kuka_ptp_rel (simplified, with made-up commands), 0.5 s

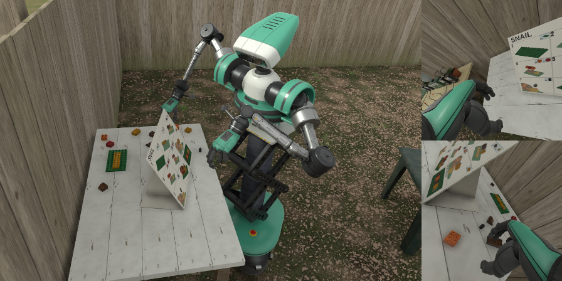R joints 42 124 -82 134 19 -4 67, 295 -419 85, 4 0 -100, 98 18 4, 53, tips 15 13 124, 24 80 125, 6 81 125, -10 40 66, -22 39 60. L joints 56 56 -35 131 52 -98 53, 462 192 264, 0 0 -100, -100 0 0, 53, tips 15 -13 124, 24 -81 126, 6 -81 125, -10 -40 66, -21 -39 60. Torso joints 231. Base. Camera 1129 893 1001, -55 -63 -55, -77 63 5

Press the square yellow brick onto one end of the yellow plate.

R: PTP_REL {A1 8.82, A2 8.77, A3 -21.51, A4 4.69, A5 -9.76, A6 9.41, A7 -13.25}
R: GRIP(52.9)
L: PTP_REL {A1 0.15, A2 -0.20, A3 -0.15, A4 -0.08, A5 -0.11, A6 -0.15, A7 0.02}
L: GRIP(52.5)
